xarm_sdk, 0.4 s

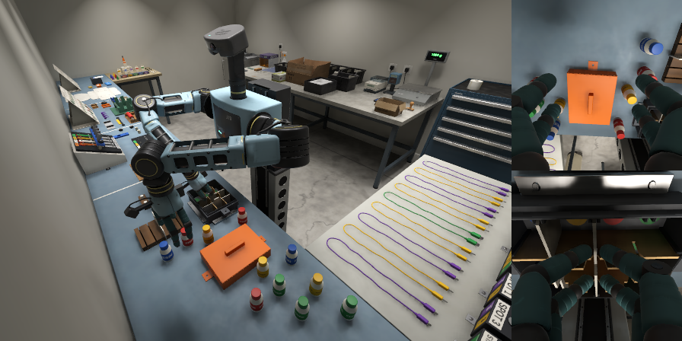R 259 -9 76, -31 -1 -95, 0 -100 1, 7, tips 19 -12 130, 19 11 131, -19 11 131, -19 -12 131. L 482 290 280, 0 0 -100, 7 -100 0, 79, tips 19 47 131, 19 -48 131, -19 -49 131, -19 48 131. Base. Camera 563 775 768, -49 -65 -57, -79 62 -3
right.set_servo_cartesian([259.1, -9.4, 75.6, 179.5, 17.9, -0.2])
right.set_gripper_position(53)
right.move_thumb(18.9, -12.3, 129.9)
right.move_index(18.6, 10.8, 130.7)
right.move_middle(-18.6, 11.0, 130.8)
right.move_ring(-18.6, -11.8, 130.7)
left.set_servo_cartesian([481.8, 289.6, 280.3, 179.9, -0.3, 3.9])
left.set_gripper_position(601)
left.move_thumb(18.6, 46.7, 131.0)
left.move_index(18.6, -48.4, 131.2)
left.move_middle(-18.6, -48.8, 131.2)
left.move_ring(-18.6, 48.5, 131.1)
base.move(0.0, 0.0, 0.0)

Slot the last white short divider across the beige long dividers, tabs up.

right.set_servo_cartesian([279.9, -10.5, 124.9, 179.4, 17.9, -12.9])
right.set_gripper_position(144)
right.move_thumb(18.9, -17.3, 130.9)
right.move_index(18.6, 17.7, 130.8)
right.move_middle(-18.6, 18.7, 130.8)
right.move_ring(-18.6, -17.1, 130.8)
left.set_servo_cartesian([380.5, 371.7, 232.9, 180.0, 0.3, 16.7])
left.set_gripper_position(347)
left.move_thumb(18.6, 28.9, 131.2)
left.move_index(18.6, -31.1, 131.3)
left.move_middle(-18.6, -31.3, 131.3)
left.move_ring(-18.6, 31.1, 131.3)
base.move(-0.1, 0.0, 0.0)
